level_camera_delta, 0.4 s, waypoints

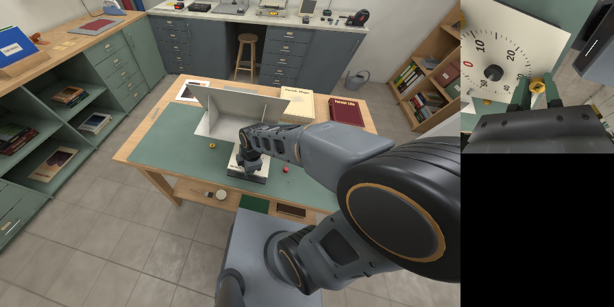R 70 533 294, 0 100 0, 25 0 -97, 26. Camera 630, 0 83 56, 100 0 0

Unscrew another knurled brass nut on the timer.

R500500500500402500495
